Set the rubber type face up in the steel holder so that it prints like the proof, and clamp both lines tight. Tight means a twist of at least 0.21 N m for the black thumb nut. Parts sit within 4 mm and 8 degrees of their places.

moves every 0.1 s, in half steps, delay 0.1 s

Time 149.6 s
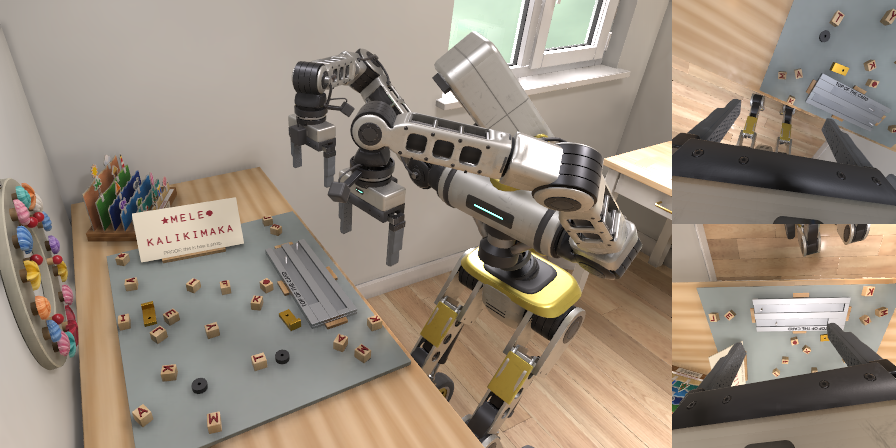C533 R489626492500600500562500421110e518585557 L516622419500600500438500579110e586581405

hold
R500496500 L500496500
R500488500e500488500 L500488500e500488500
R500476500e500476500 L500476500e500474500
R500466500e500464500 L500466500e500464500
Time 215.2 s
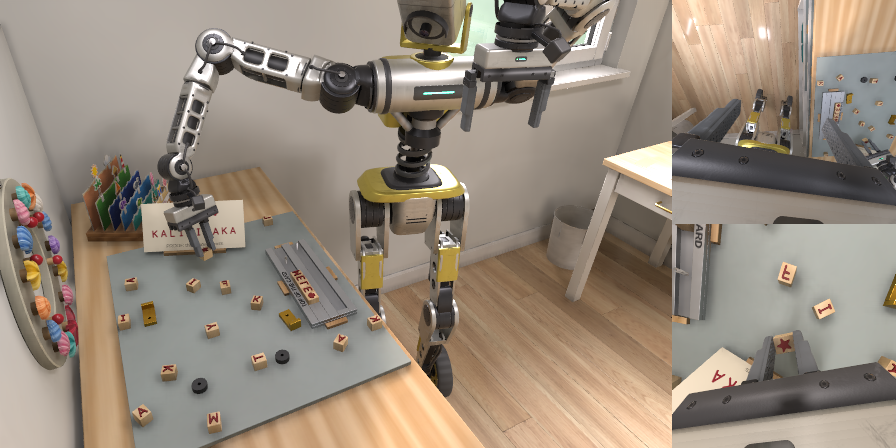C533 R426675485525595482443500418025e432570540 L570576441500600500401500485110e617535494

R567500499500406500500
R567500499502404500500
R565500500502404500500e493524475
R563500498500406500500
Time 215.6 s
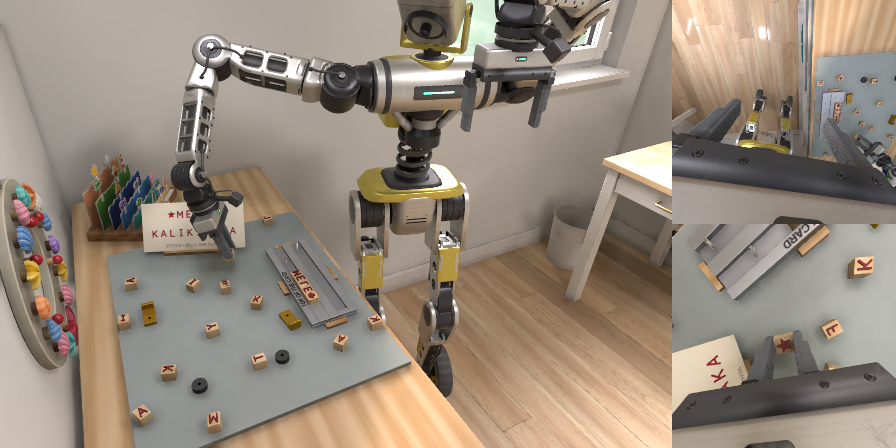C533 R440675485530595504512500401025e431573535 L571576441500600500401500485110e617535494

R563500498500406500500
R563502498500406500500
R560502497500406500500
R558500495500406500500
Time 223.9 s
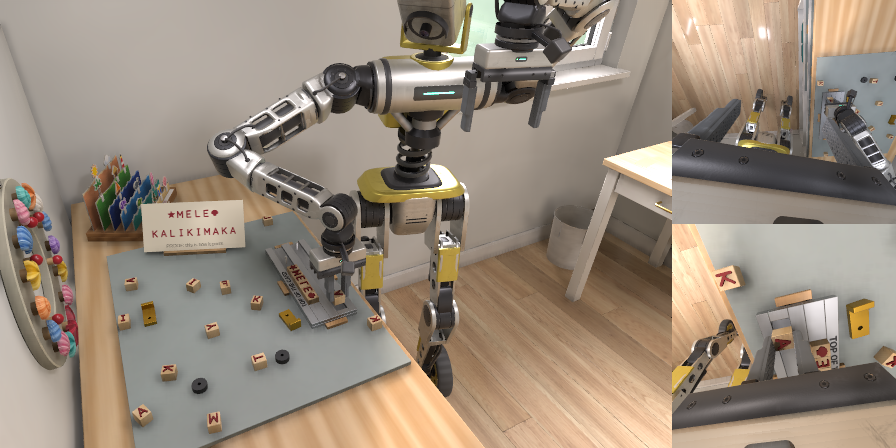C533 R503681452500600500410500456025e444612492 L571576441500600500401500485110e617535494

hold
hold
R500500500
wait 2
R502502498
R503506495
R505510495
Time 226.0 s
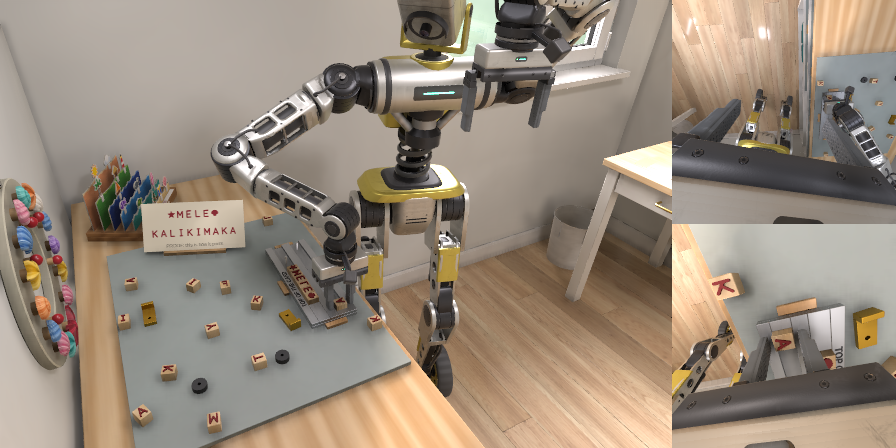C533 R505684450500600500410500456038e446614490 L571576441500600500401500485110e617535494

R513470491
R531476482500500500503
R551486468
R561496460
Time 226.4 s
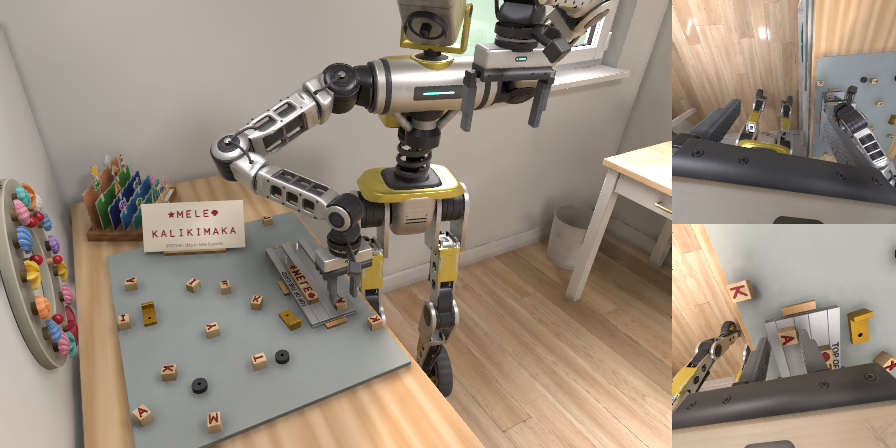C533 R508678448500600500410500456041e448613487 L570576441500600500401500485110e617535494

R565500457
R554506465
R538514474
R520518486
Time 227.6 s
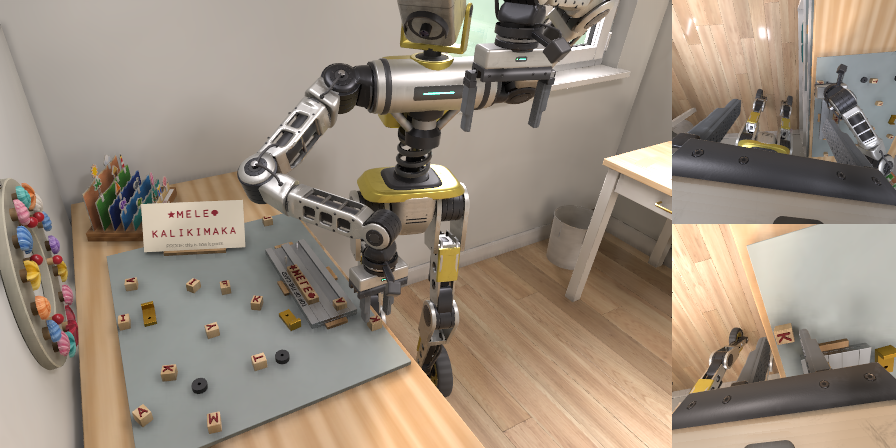C533 R524681438500600500410500456041e463619476 L571576441500600500401500485110e617535494

R500526500
R500518500
R500512502
R500506500500500500460
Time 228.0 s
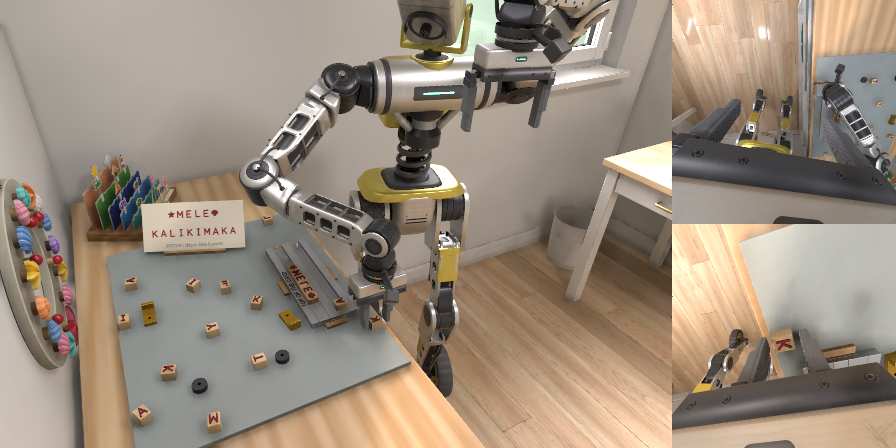C533 R524686438500600500409500457041e463621477 L571576441500600500401500485110e617535494

R500502500
hold
hold
R500496500
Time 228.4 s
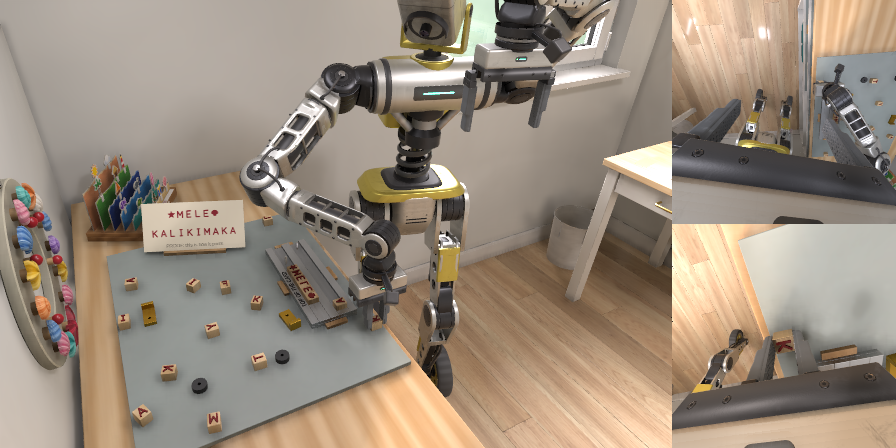C533 R524686438500600500410500457025e464622477 L571576441500600500401500485110e617535494

R500480500
R500462500
R496454503500490500500
R494458503500478500500
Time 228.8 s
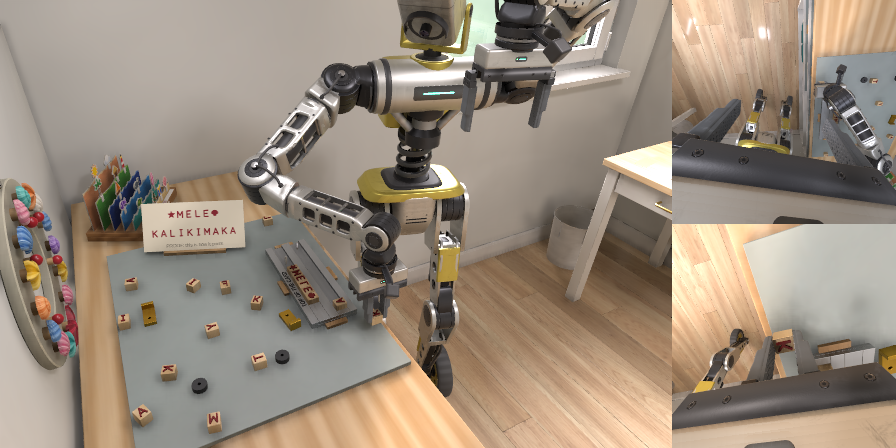C533 R524681438500600500410500457025e463620476 L571576441500600500401500485110e617535494

R489472508500458500500
R484488513500438502500
R481496518500422500500
R479500518500412500500
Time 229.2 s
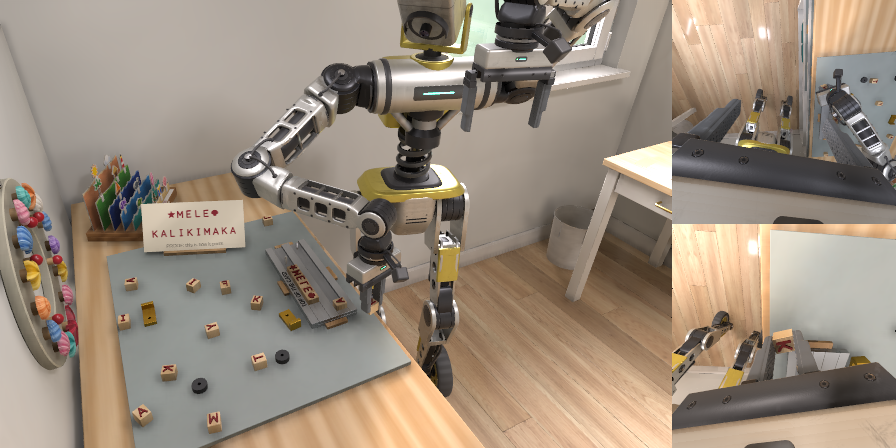C533 R521676440500600500432500427025e460616477 L571576441500600500401500485110e617535494

R477500519500408500500
R477500519502408500500
R477500521502408500500
R477500521500406500500
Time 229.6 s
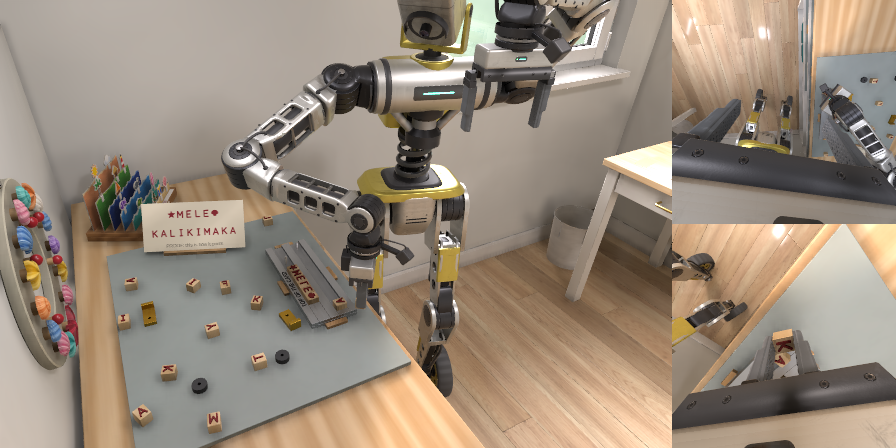C533 R516676444500600500493500400025e454613480 L571576441500600500401500485110e617535494

R477500521500406500500
R477500519500408500500
R477500519500408502500
R477500519500406502500
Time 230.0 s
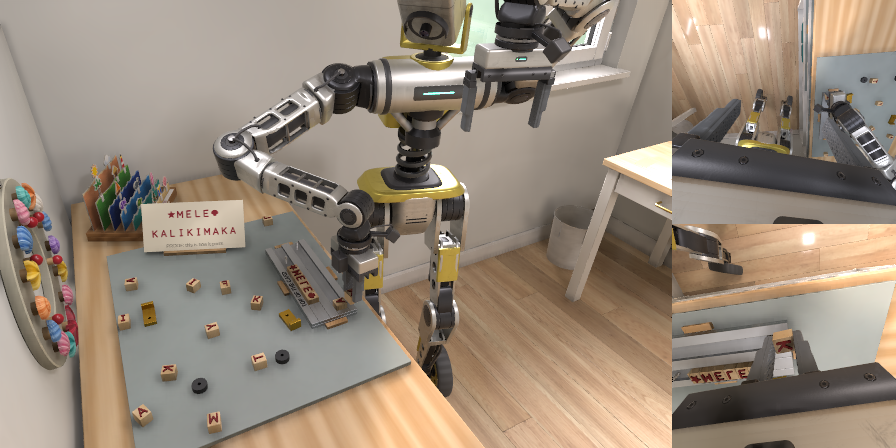C533 R511676449500600500559500419025e449609483 L571576441500600500401500485110e617535494

R477500519500406500500
R477500521502406500500e479478518
R477500521500406500500e481478518
R477500519500408500500
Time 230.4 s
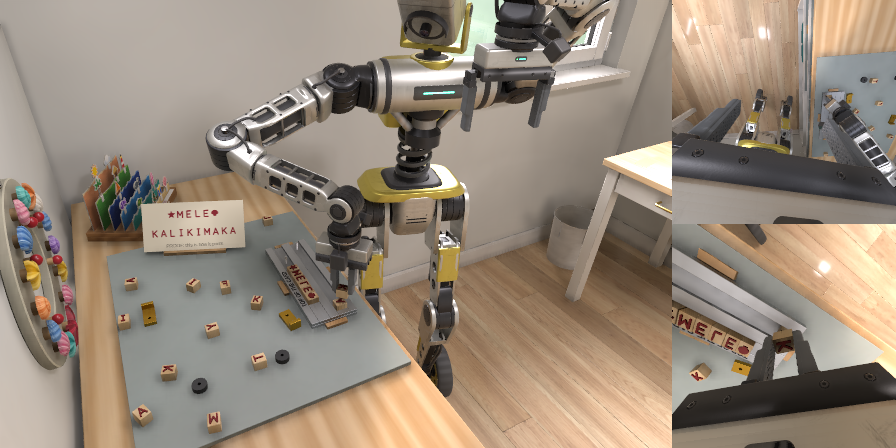C533 R506676453500600500597500476025e445606487 L570576441500600500401500485110e617535494

R479502516500416502500
R483504516500428502500
R488510511500450500500
R491516508500468500500
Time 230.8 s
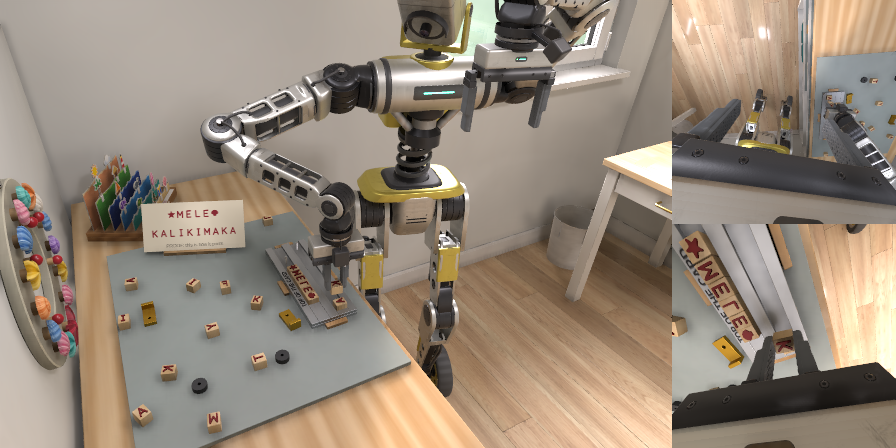C533 R502677456500600500594500533025e442603491 L571576441500600500401500485110e617535494

R496520503500484500500
R498520500500494500500
R500514500
R500508500
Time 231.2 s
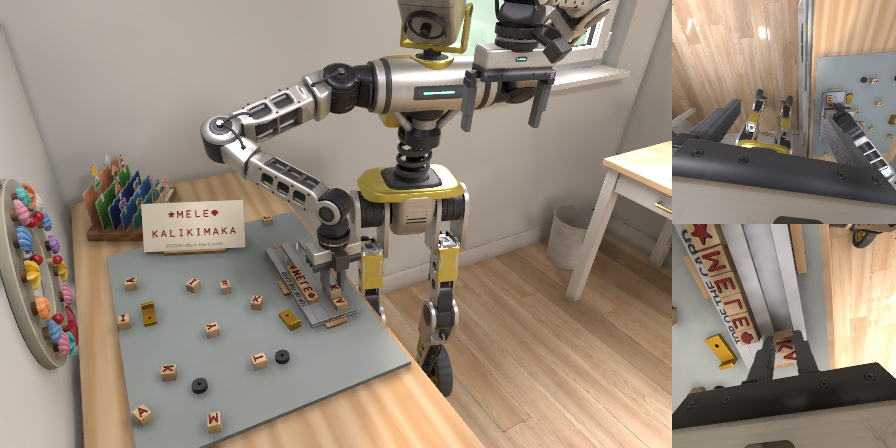C533 R501681457500600500590500543025e442603492 L571576441500600500401500485110e617535494

hold
hold
hold
R502504498
R504506497
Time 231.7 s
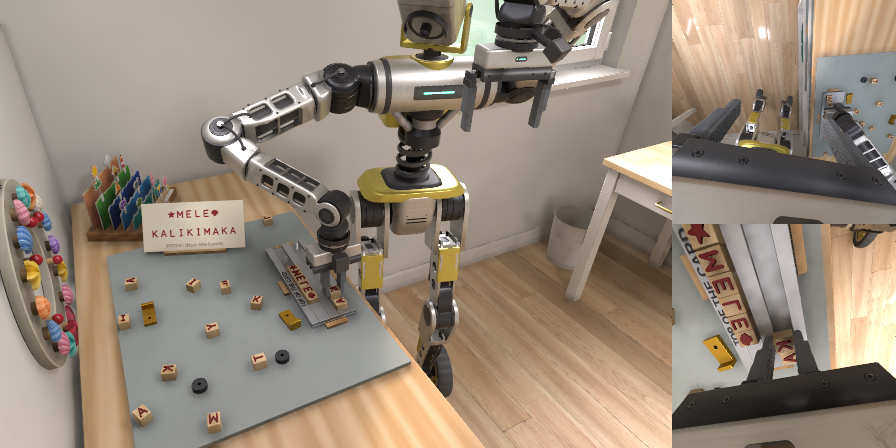C533 R501681457500600500590500543025e442604492 L571576441500600500401500485110e617535494

R503510495500498500500
R503512493
R503512493500500500500
R503508493
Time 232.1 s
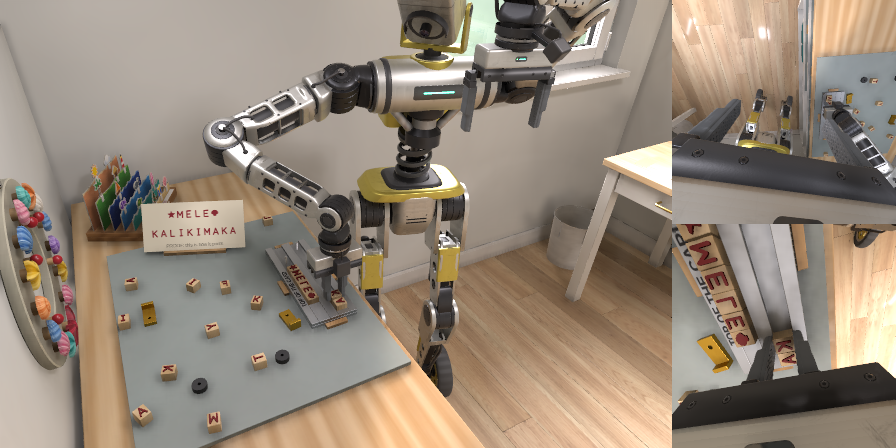C533 R502684456500600500590500544025e443605491 L571576441500600500401500485110e617535494

hold
hold
hold
R500502500500500500513
hold
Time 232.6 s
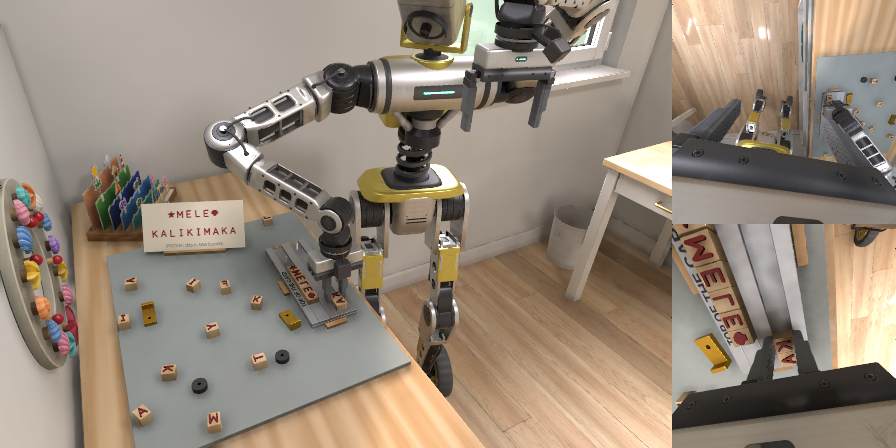C533 R502684455500600500590500544025e443606490 L571576441500600500401500485110e617535494

hold
hold
R500492500
R500478500
R494468501500504500500
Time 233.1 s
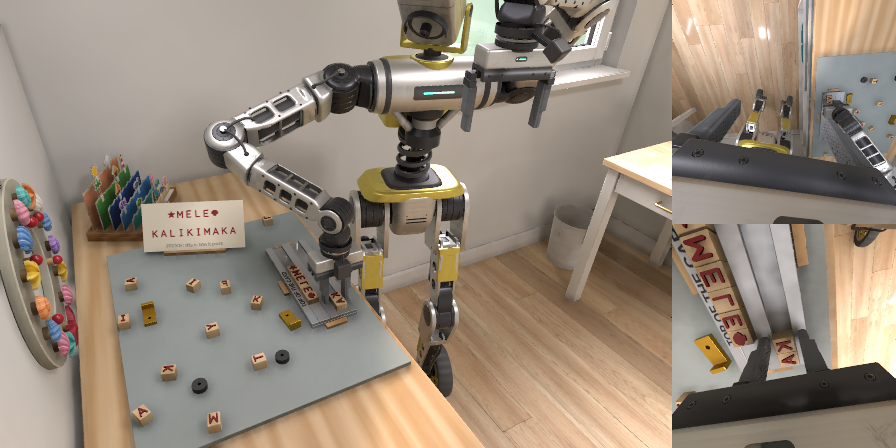C533 R502684455500600500590500544038e443605490 L571576441500600500401500485110e617535494

R484468503500512500500
R466476504502528500503
R442486507502546502500
R423496511504560501500
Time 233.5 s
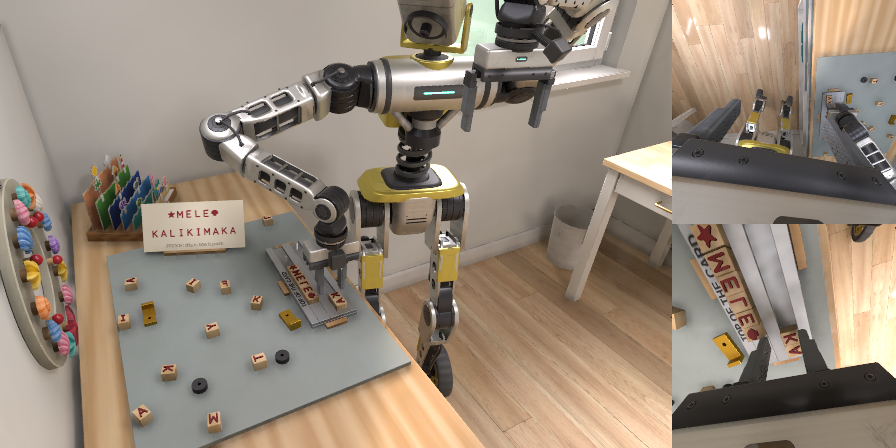C533 R498678456500600500594500534039e440602493 L571576441500600500401500485110e617535494

R409500515504572499500
R401500515504578499500
R399500513504580499500
R399500513504580499500
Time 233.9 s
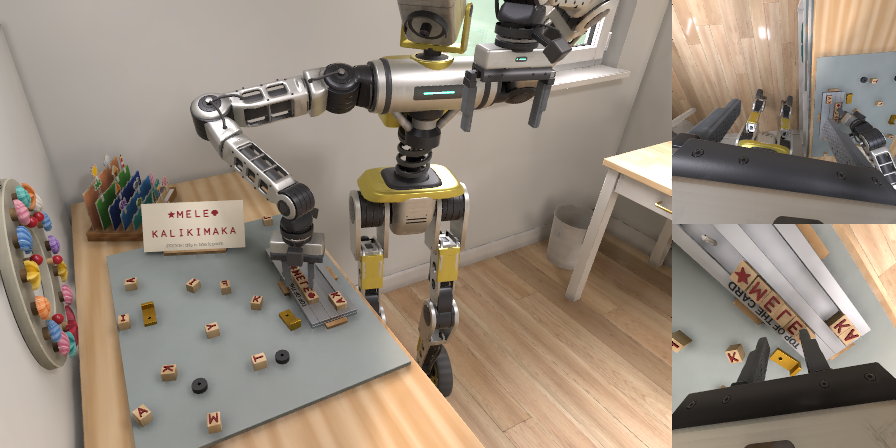C533 R480677459501600503599500483041e434595506 L570576441500600500401500485110e617535494

R401500513504580497500
R401500515504580497500
R401500515504578497500
R401500513504578497500
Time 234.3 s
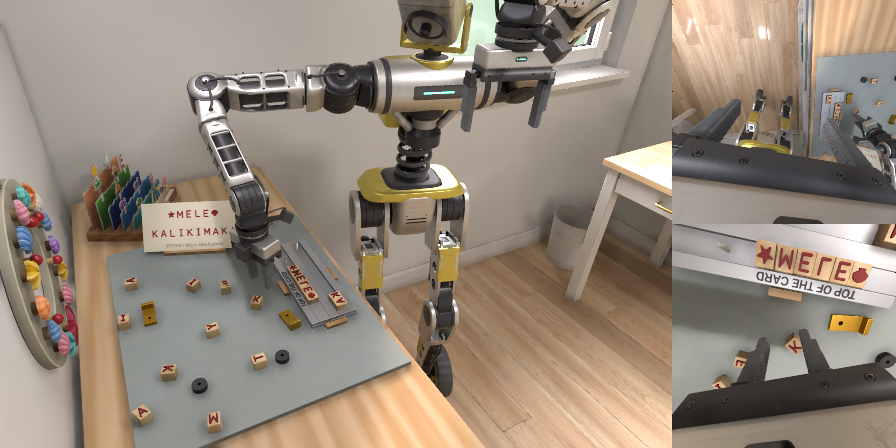C533 R458677461505600504571500430041e430587517 L571576441500600500401500485110e617535494

R400500511502580498500e496486531
R400500511501580496500
R400500511499578496500
R401500513500578498500
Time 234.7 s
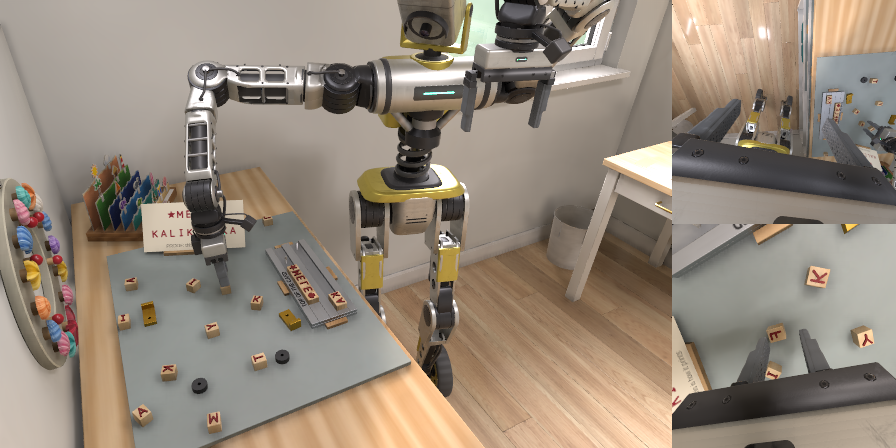C533 R436677464510599502519500402041e430584524 L571576441500600500401500485110e617535494

R400500511499578496500
R400500511499580496500
R400500511499580496500
R400500509498578498500
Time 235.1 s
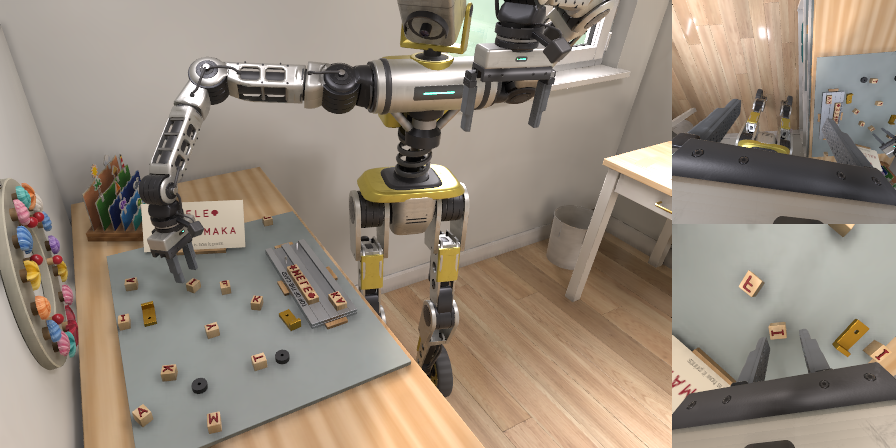C533 R414677467512599495460500408041e430583526 L571576441500600500401500485110e617535494

R398500509498578498500
R402500511498574498500
R412502509496566499500
R432508507496552501500
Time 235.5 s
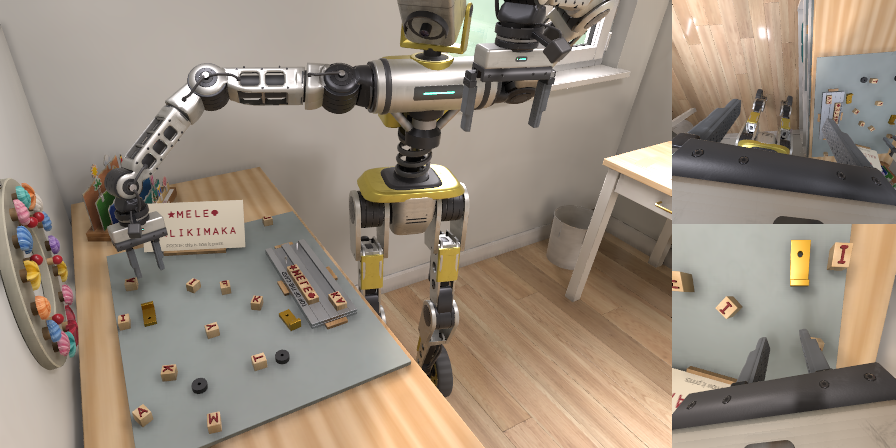C533 R393677469509599487416501446041e430586522 L571576441500600500401500485110e617535494

R454514505498534500500
R474516503500520500500
R488512500
R496508501500502502500
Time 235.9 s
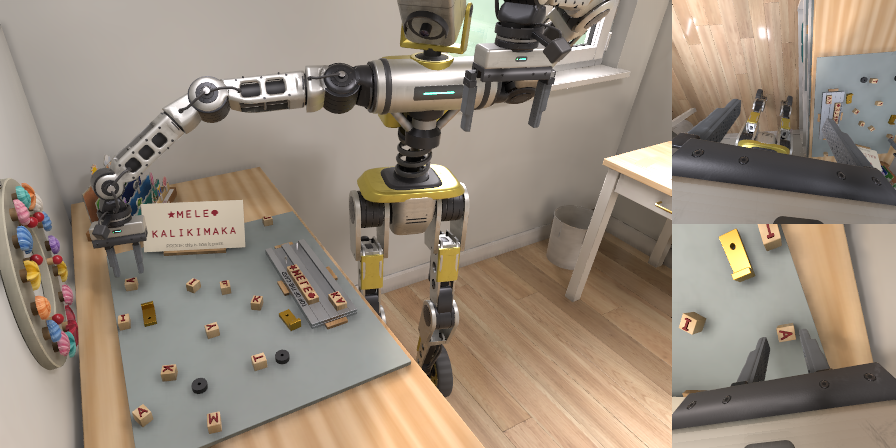C533 R382679470505598483404501473041e431591516 L571576441500600500401500485110e617535494

hold
hold
hold
R502512498
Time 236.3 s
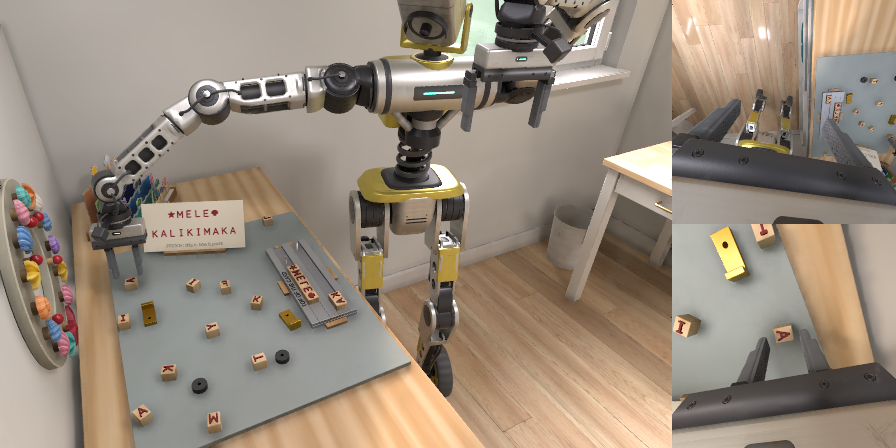C533 R381680470504599483404500474041e431591515 L571576441500600500401500485110e617535494

R502524498500502500500
R502528500
R498520500
R500512500
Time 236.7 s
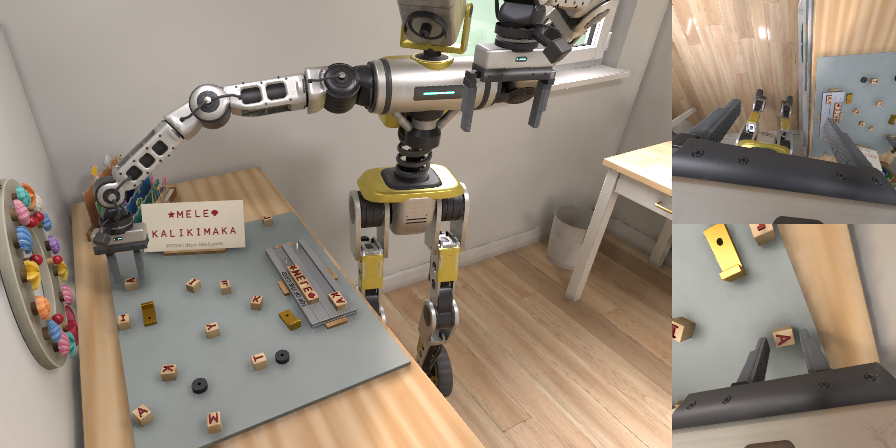C533 R381684470504599483403500475041e431594513 L570576441500600500401500485110e617535494

hold
R500502500
R500502500500500500460
hold
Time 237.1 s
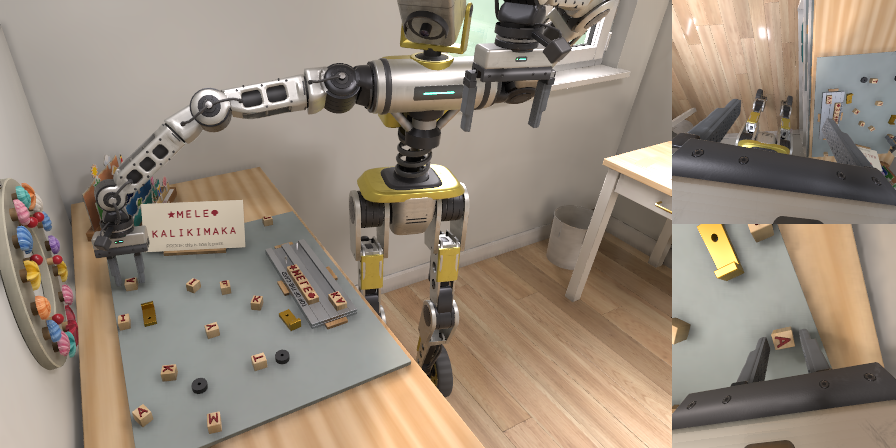C533 R381686470504599483403500475041e432595512 L571576441500600500401500485110e617535494

hold
hold
R500496500
R500480500
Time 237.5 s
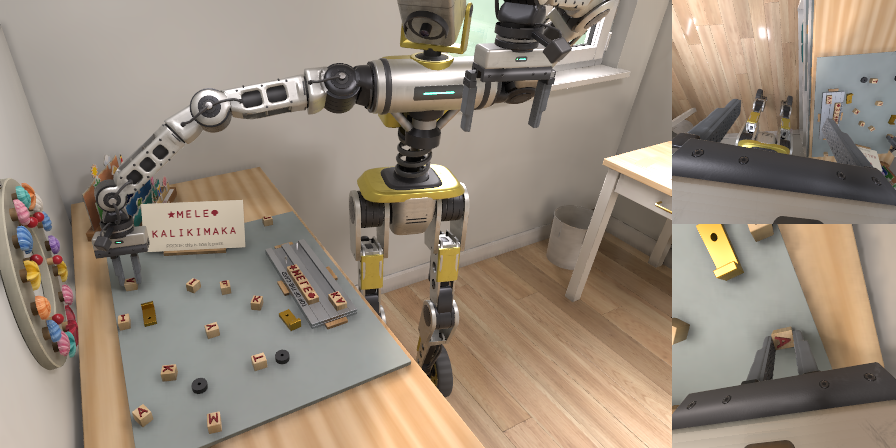C533 R381686470504599483403500474025e432595512 L571576441500600500401500485110e617535494

R502462500
R512454500
R526458499
R548472497500498500500e492464553
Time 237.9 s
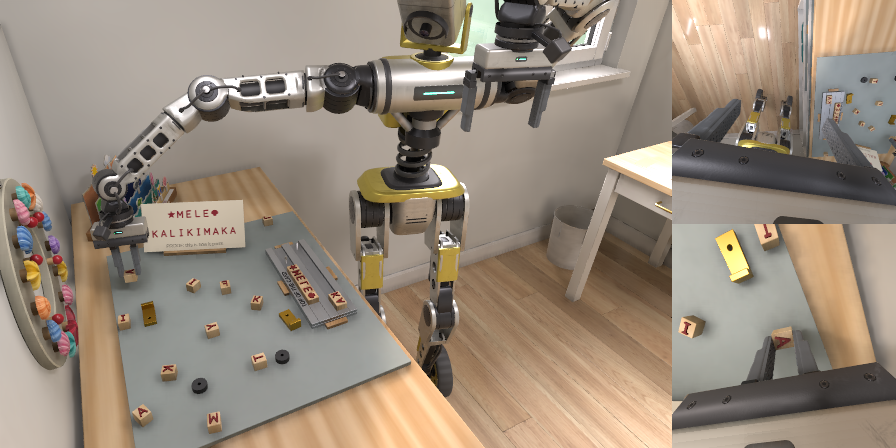C533 R383678470504599483403500475025e430590517 L571576441500600500401500485110e617535494

R572488494500496498500
R592496492500494498500
R603498494500494500500
R609500493500494500500
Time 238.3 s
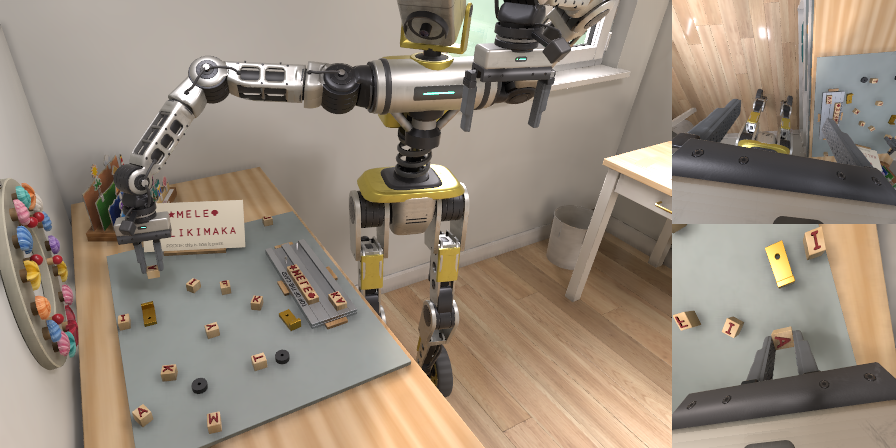C533 R399675469504599484404500471025e430582527 L570576441500600500401500485110e617535494

R611502493500496498500
R610502491500496498500
R610500491500494498500e501492506
R609500493500494498500
